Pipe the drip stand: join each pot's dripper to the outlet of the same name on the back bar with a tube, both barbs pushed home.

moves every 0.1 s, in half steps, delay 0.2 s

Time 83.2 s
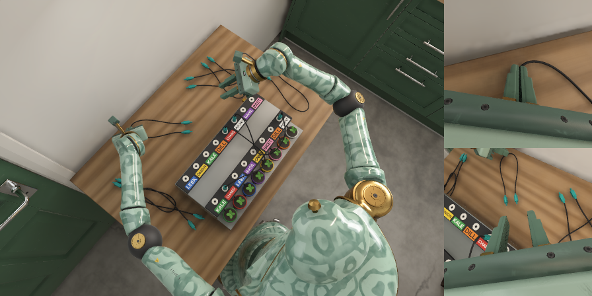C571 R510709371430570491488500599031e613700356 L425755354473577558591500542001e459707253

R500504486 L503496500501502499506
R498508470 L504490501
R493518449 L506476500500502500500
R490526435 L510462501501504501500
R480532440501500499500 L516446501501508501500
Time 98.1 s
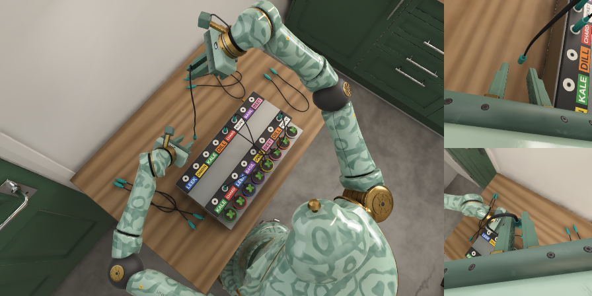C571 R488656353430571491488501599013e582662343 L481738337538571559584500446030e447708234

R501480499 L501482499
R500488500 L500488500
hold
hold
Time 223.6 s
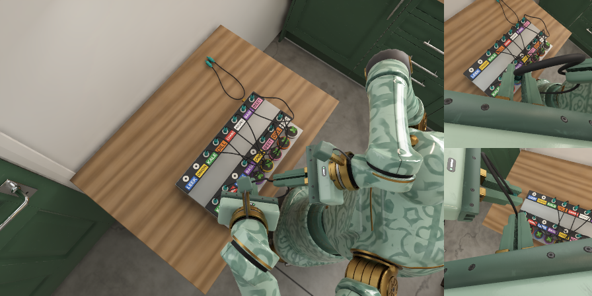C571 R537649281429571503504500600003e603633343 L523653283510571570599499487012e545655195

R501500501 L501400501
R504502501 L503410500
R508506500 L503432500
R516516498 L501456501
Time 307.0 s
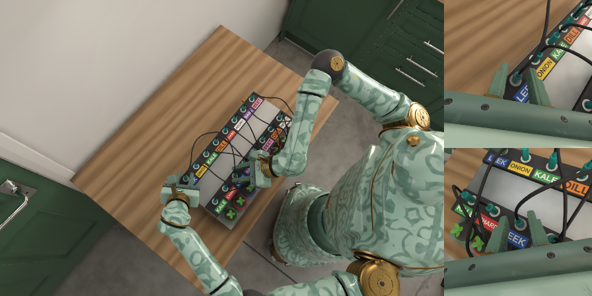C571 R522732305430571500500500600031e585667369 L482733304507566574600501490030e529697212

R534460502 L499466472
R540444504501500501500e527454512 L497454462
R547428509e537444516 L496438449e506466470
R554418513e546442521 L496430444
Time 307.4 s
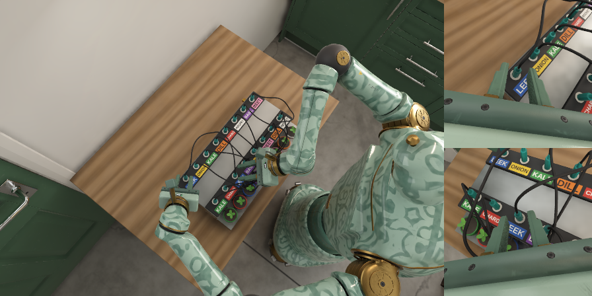C571 R529724305429571500500500600031e589661371 L482726299507566574600501490030e529694208

R557410518e555444532 L495424438
R556408522e559450534 L495426435
R553406525e563454535 L494430434
R555406527e566458532 L493434438
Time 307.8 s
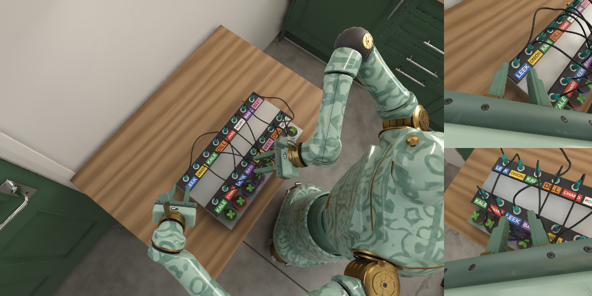C571 R540706309429571500500500600031e600650377 L480711286507566575600501491030e532687201

R555410527e567462531 L494444448
R550414525500500500520 L496456458499502499520
R543426521 L498470470
R533440517 L500482483
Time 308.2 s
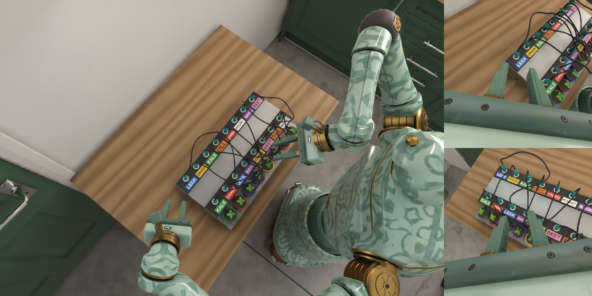C571 R551687314429570500500500600039e614642383 L479699275507566574600500490048e534681197

R523460511 L500492492
R516474507
hold
hold
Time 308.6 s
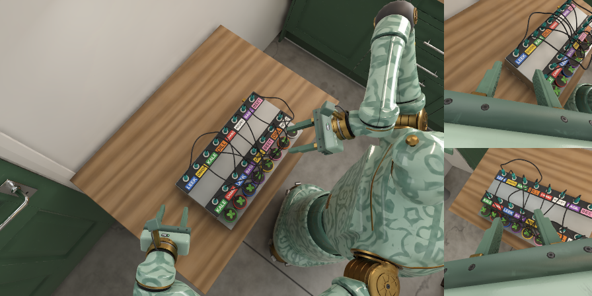C571 R556678316429570500500500600051e620640385 L479697272508567574599500490050e534680197

R500500500
hold
hold
L501498501
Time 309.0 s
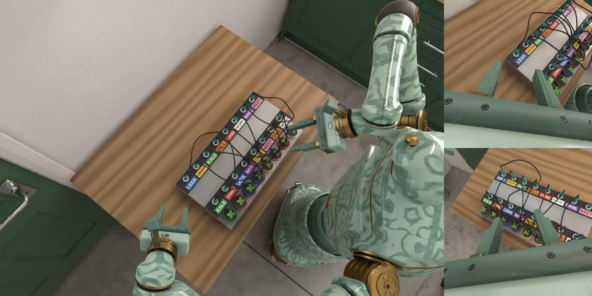C571 R556677316429570500500500600051e621639385 L479697272508567574599500490050e534680197

hold
L501498501
hold
hold
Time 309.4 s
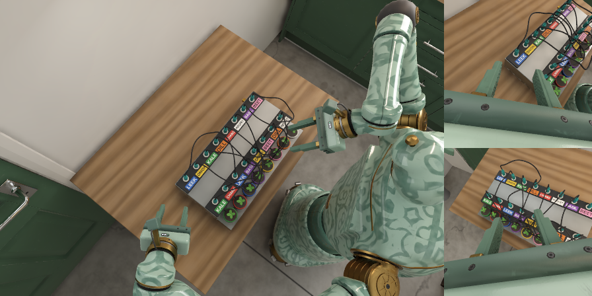C571 R556677316429570500500500600051e621639385 L479697272508567574599500490050e534680197

done
